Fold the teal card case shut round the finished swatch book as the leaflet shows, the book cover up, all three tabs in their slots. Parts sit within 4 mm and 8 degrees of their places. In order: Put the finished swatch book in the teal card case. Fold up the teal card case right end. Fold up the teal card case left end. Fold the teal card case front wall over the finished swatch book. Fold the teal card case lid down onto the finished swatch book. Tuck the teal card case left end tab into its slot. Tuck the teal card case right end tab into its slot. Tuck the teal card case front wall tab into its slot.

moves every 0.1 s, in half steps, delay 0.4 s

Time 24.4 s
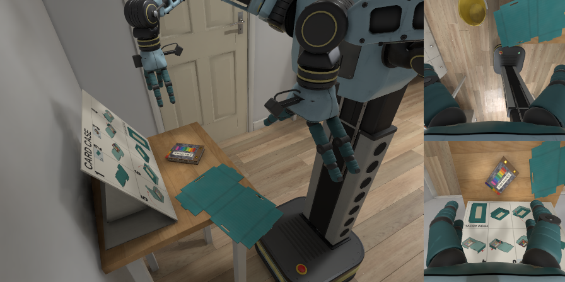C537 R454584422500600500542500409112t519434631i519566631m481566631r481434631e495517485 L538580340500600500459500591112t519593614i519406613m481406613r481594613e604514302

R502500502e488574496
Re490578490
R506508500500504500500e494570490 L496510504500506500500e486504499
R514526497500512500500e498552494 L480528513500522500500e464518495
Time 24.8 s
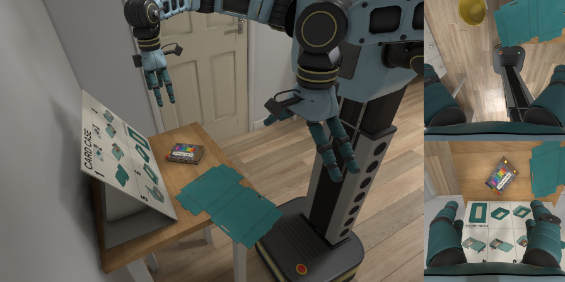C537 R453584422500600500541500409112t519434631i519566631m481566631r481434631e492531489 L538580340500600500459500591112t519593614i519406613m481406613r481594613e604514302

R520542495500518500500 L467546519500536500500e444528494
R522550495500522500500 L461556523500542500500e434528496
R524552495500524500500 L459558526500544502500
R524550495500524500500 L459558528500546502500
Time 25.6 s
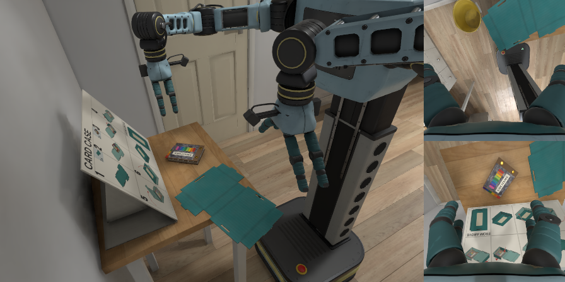C537 R457592421500600500529500404112t519434631i519566631m481566631r481434631e491549489 L531589344501600500482501598112t519593614i519406613m481406613r481594613e592518301

R524550495498524500500 L459558526502544504500
R522550495498524500500 L459558524500546504500
R522550495500524500500 L461560523500546502500e443522526
R520552495500524500500 L463560521500546502500e447524526
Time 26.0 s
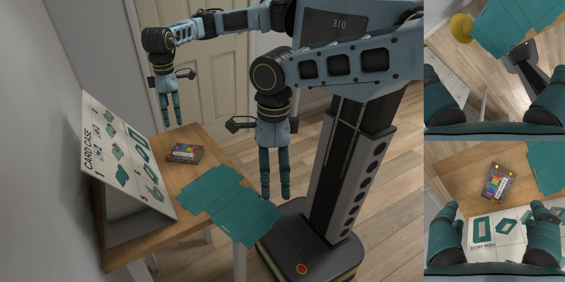C537 R461601421500600501514501401112t519434631i519566631m481566631r481434631e491553490 L523600348501600499510501599112t519593614i519406613m481406613r481594613e580521304

R518552493500524500500e510546496 L465562521500544502500
R516552493498522500500e526598487 L469562519500544502500
R512552498498524500500e541630478 L475566515500546502500
R508556504500526500500e551628474 L486570509500546502500
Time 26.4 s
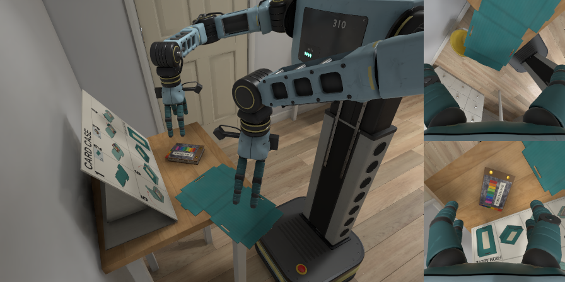C537 R464611419500600500499500400112t519434631i519566631m481566631r481434631e492557491 L516611353501600500537500593112t519593614i519406613m481406613r481594613e570525308

R504548506502524500500e545596474 L494560504500538504500
R504530504e529554483 L500538502500522502500
L502514500500510502500
hold
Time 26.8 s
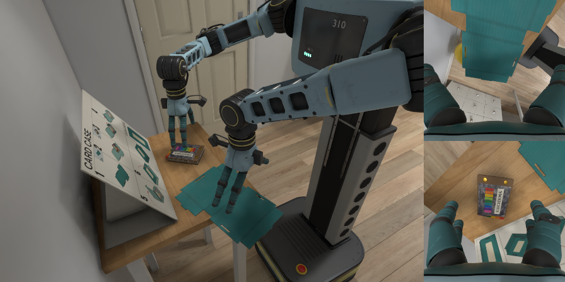C537 R467620418500600499484499401112t519434631i519566631m481566631r481434631e496571489 L510622356501600500561500579112t519593614i519406613m481406613r481594613e561531313

R502498500500500502500
hold
hold
hold
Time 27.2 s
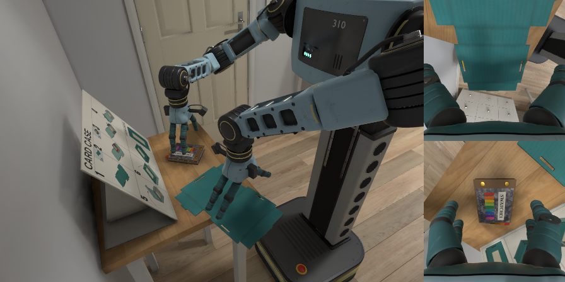C537 R467627419501600500474500403112t519434631i519566631m481566631r481434631e502583486 L509630357500600500574500567112t519593614i519406613m481406613r481594613e558536314

hold
R504498502 L504498500
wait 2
R502498500
hold
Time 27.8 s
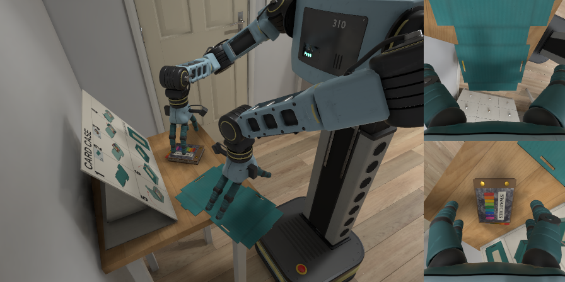C537 R467627419500600500474500403112t519434631i519566631m481566631r481434631e502583486 L509630357500600500574500567112t519593614i519406613m481406613r481594613e559535314

R500500500t500502500i500498500m500498500r500502500 L500502502t500499500
R496514502t500504501i500495502m500495502r500505502 L492528504t500499500i500501500m500501500r500499500
R490530502500502500500t500503500i500497500m500497500r500503500 L484556507502498500500t500501500i500501501r500499501
R486548503t500502501i500496501m500496501r500504501 L486568507
R488556502t500501499i500499499m500499499r500501499 L490562504t500502498
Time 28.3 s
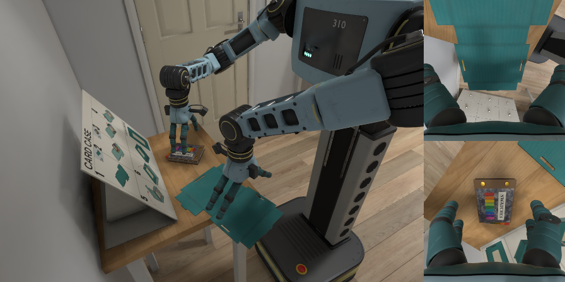C537 R467626419500600500474500403112t519434631i519566631m481566631r481434631e502583486 L509630357500600500574500567112t519593614i519406613m481406613r481594613e559535314

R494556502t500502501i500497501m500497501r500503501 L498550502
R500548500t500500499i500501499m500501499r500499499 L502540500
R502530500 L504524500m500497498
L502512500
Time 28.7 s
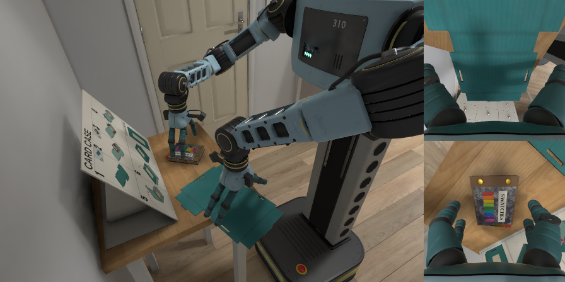C537 R465632419500600500473500404107t519438632i519561632m481561632r481439632e502584486 L506639358501600500574499568112t519593614i519407614m481409616r481594614e556541316

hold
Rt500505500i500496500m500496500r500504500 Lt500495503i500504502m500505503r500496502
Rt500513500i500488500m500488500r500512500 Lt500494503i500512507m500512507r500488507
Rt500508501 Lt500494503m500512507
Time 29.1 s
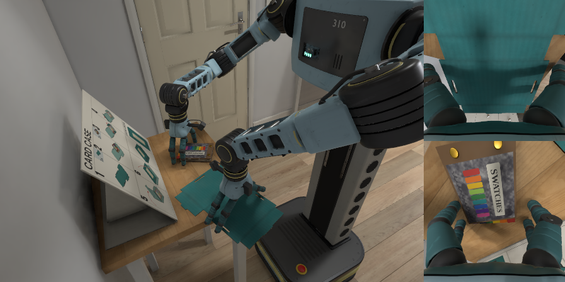C537 R464640419500600500473500404107t519438631i519561631m481561631r481439631e504586485 L506646358500600500574499568112t519591615i519407614m481408615r481593614e554545318

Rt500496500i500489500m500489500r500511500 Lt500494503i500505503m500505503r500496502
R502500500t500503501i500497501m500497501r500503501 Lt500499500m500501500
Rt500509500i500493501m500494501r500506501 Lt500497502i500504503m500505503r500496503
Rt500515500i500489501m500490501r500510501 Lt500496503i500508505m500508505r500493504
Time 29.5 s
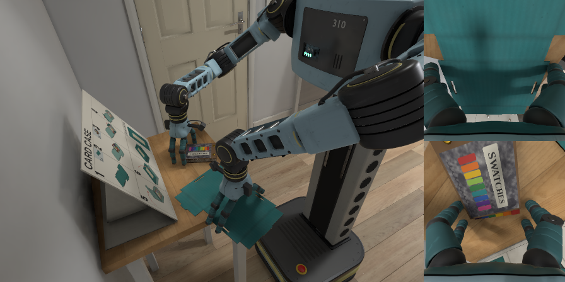C537 R464640419500600500473500404093t519446631i519555632m481555632r481445632e504586485 L506646358500600501574500568112t519585619i519413618m481414619r481587619e554546318

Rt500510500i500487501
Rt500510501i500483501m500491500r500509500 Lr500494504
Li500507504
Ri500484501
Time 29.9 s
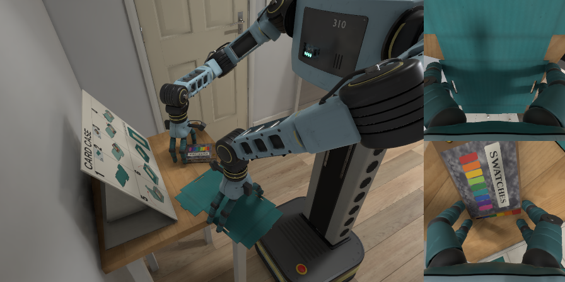C537 R464641419500600500473500404087t519448631i519551632m481547632r481453632e504586485 L506646358500600501574500568112t519584620i519415619m481415619r481585620e554546318

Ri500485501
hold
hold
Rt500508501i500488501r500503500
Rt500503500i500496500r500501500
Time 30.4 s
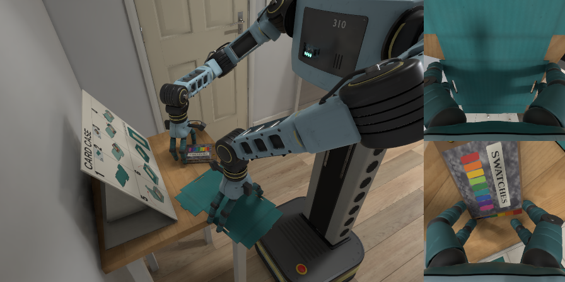C537 R464641419500600500473500404086t519449631i519552631m481537632r481459632e504586485 L506646358500600501574500568112t519584620i519416620m481416620r481584620e554546318

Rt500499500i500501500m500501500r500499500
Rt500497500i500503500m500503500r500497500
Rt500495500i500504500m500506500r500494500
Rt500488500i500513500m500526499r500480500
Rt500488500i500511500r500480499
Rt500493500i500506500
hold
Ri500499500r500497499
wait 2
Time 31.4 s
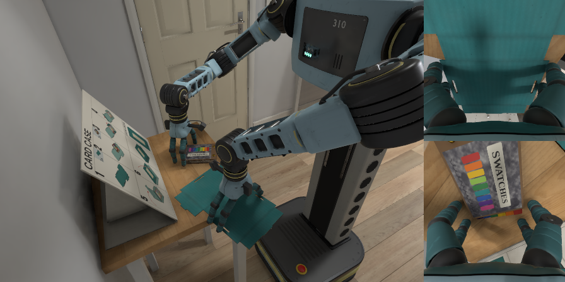C537 R464641419500600500473500404110t519438631i519563631m481556633r481444633e504586485 L506646358500600501574500568112t519584620i519416620m481416620r481584620e554546318

R502498500r500499500
R502486500
R502474500
R502464500 Lt500495503i500505503
R502462500
R502462500
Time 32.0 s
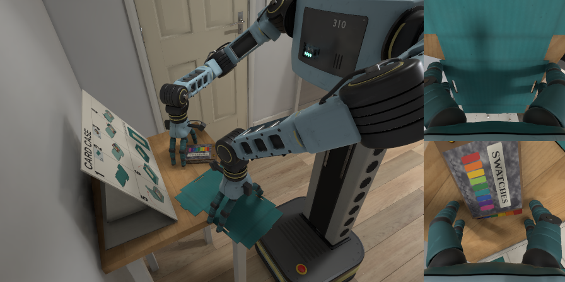C537 R464640419500600500473500404112t519436631i519564631m481563632r481436631e504586485 L506646358500600501574500568112t519584620i519416620m481416620r481584620e554546318

R502464500
R502474500
hold
hold
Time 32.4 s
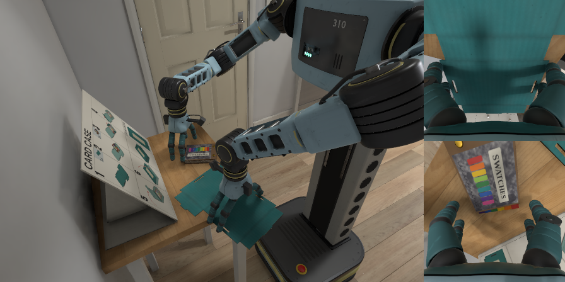C537 R465635419500600500473500404112t519436631i519564631m481563632r481436631e503585485 L506646358500600501574500568112t519584620i519416620m481416620r481584620e554546318

hold
R524506495500486500500
R546516492500472500500t500503501i500494502m500495502r500506502
R562528490500464500500t500502500i500498500m500499500r500502500
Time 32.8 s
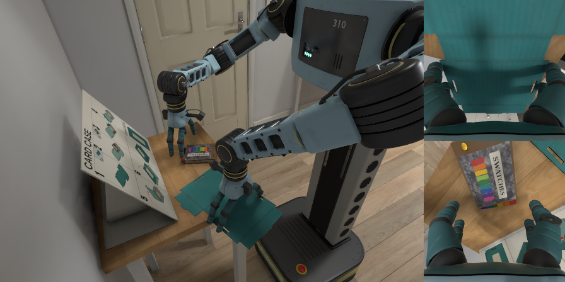C537 R465631419500600500473500404112t519436631i519564631m481563632r481436631e502584486 L506646358500600501574500568112t519584620i519416620m481416620r481584620e554546318

R558536492500466500500t500503501i500496501m500496501r500504501
R542542494500478498500t500505501i500491502m500491502r500509502
R520540497t500501500i500499500m500499500r500501500
R508530500500496500500t500503500i500495501m500496501r500505501
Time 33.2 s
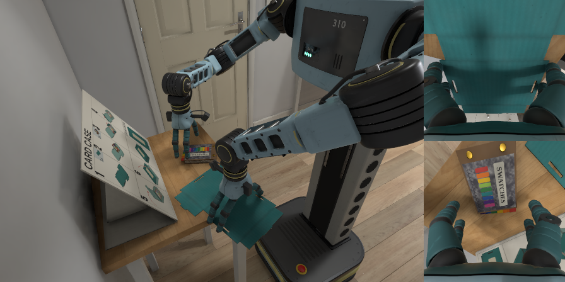C537 R469632418500600500483500401108t519437632i519562632m481562632r481438632e503584486 L506646358500600501574500568112t519584620i519416620m481416620r481584620e554546318

Rt500497499i500506498m500506498r500494498
R502502500t500497499i500505498m500505498r500495498
Rt500503499i500500498m500500498r500500498
Rt500510499i500491499m500491499r500509499
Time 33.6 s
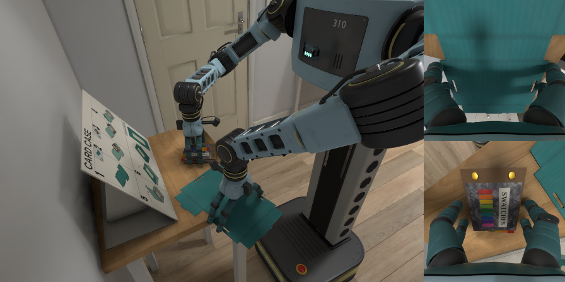C537 R476640417500600500496500400100t519441632i519557633m481557633r481443633e505587488 L506646358500600501574500568112t519584620i519416620m481416620r481584620e554546318

Rt500511499i500489499m500490499r500511499
Rt500509500i500490500m500490500r500510500
Rt500503501i500495501m500495501r500505501
Rt500506501i500491501m500491501r500508501 Lt500495503m500508505r500495503
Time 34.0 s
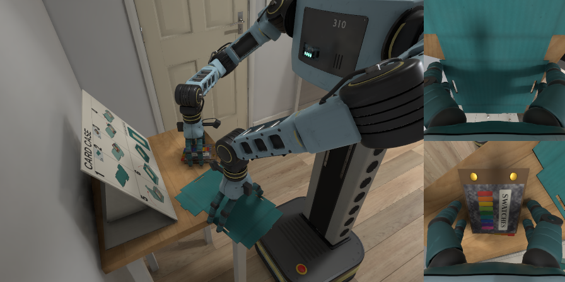C537 R476641417500600500497500400101t519442632i519559631m481559632r481441631e506587488 L506646358500600501574500568112t519584620i519416620m481416620r481584620e554546318

Rt500508501i500486501m500487501r500513501
Ri500487501
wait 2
R502486500500490500500 L508502508500494500500
R502472500500480500500 L513500516500488500500
R500464500500472500500 L517500527500480500500
R500466500500470500500 L519502533500474500500i500506504m500507504r500494504
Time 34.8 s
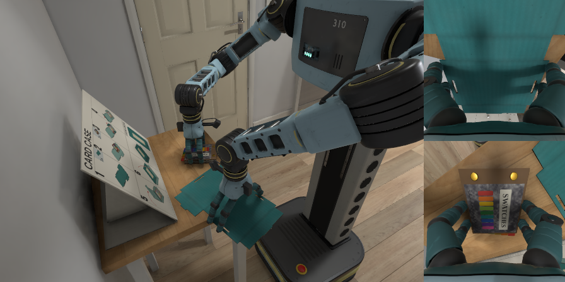C537 R476640417500600500496500400083t519450631i519550631m481550632r481450632e506587488 L506646358500600501574500568112t519584620i519416620m481416620r481584620e554546318

R498474500500470500500 L520504541500468500500t500495503i500508505m500508505r500494504
R498480502500470500500 L518504547500460500500t500494503i500510505m500509504r500492503
R496486502500470500500 L514502552500456498500t500493503i500512506m500509504r500491504
R496488502500470500500 L510502554500456498500t500501500i500501501m500496498r500503498
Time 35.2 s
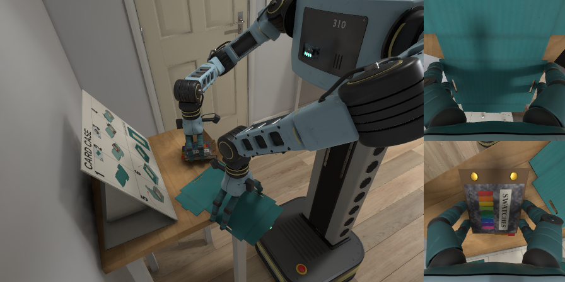C537 R475636417500600500509500400083t519450631i519550632m481550632r481450632e504586488 L507645361500600500568500573112t519582621i519417620m481417621r481582621e554545318

R496490502500470498500 L506504552500458498500t500503499i500501501
R498494502500480498500 L503504538500470500500t501504498
R500496500500490500500 Lt501502498i500505503m500496497
Lt501501499i500506504
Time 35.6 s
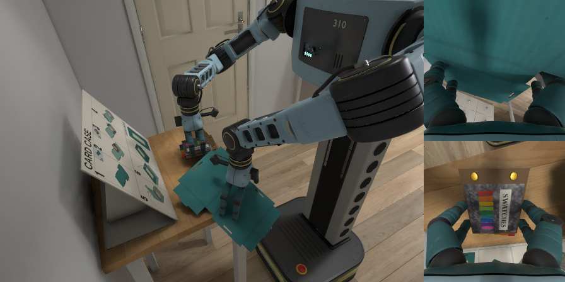C537 R475633417500600500527500404083t519450631i519550632m481550632r481450632e503584489 L510645368499600500548500588112t518576624i519419622m481427626r481573626e551545321

Li500507504
Li500508505
L502498500500500500500t500499501i500509505m500501501
Li500509505m500501501
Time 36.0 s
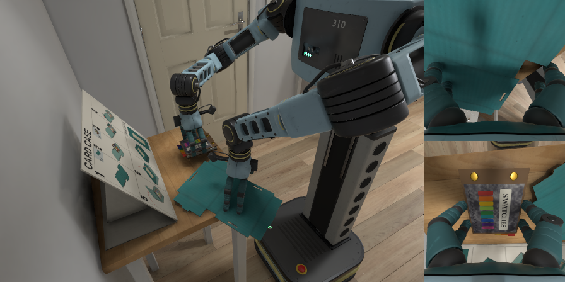C537 R474632418500600500538500408083t519450631i519550632m481550632r481450632e502583489 L510645374499600500534501594112t519581621i519416620m481418621r481580623e549546325

Li500509505m500502501
Lm500502501
Lm500502501
hold
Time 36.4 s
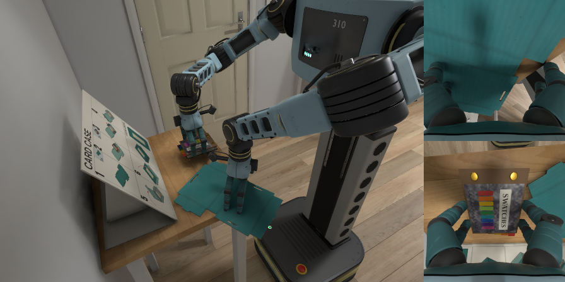C537 R474632417500600500538500408083t519450631i519550632m481550632r481450632e502583489 L510645374499600499534501594112t519581621i519419621m481418621r481580622e549546325

L504494502
L502482500m500502501
L490478498504506504500m500501501
L474482495508516512500t500499501i500499500
L460488493513524518500i500496498
L452492492513526520500
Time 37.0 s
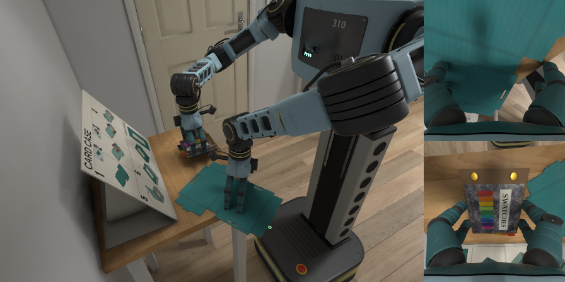C537 R474632417500600500538500408083t519450631i519550632m481550632r481450632e502583489 L510644374499600499534501594112t519581622i519423624m481420622r481580622e549545325

L450494490513526522500i500497498
L450496490511526522500
L462506493509520520500
L476522497507512514500
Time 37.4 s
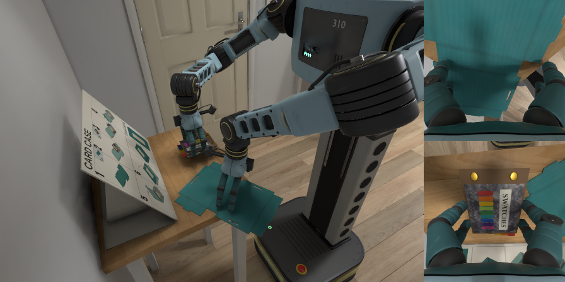C537 R474632417500600500538500408083t519450631i519550632m481550632r481450632e502583489 L504641374492600505543499590112t519580623i519423624m481421623r481580622e550544322

L490526498504506508500
hold
hold
Lr500499501
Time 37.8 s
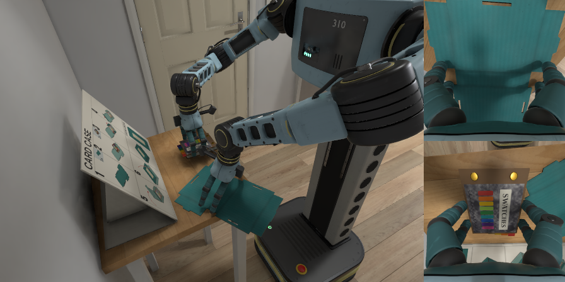C537 R474632417500600500538500408083t519450631i519550632m481550632r481450632e502583489 L496642372482598513555499583112t519580623i519421623m481421623r481580622e552546320

hold
hold
R500498500500492500500 L502504500500490500500
R498496500500482500500 L502504502500476498500
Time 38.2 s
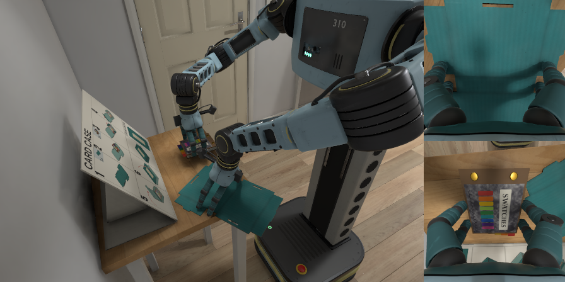C537 R474632418500600500538500408083t519450631i519550632m481550632r481450632e502583489 L494644372480597514557500582112t519580623i519421623m481420622r481580622e552548320

R496496500500474500500 L504504506500470498500m500502501r500498501
R496494500500470500500 L506502512502472500500
R498494502500468500500 L509502516502476500500
R498494502500468500500 L511502520500476500500m500504503
R496496502500470500500 L509502522500472500500m500505503r500498501
R494496500500470500500 L505502526500466500500r500498501
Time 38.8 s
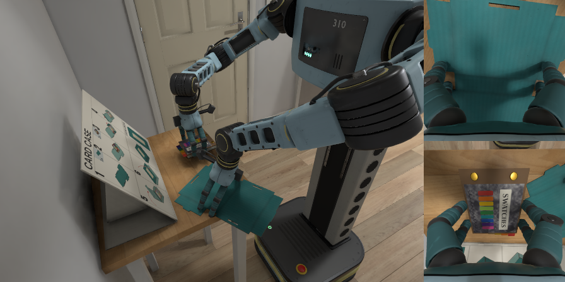C537 R474632417500600500546500411083t519450631i519550632m481550632r481450632e502582489 L494644373479597512548500588112t519580623i519421623m481419621r481581622e551548321

R496496500500470500500 L501502526500460500500m500506504e483504525
R496494500500470500500 L495502526500458500500e481506529
R496494502500470500500 L491502522500456500500e481508531
R496494502500470502500 L487502523500456500500m500506504e481510533
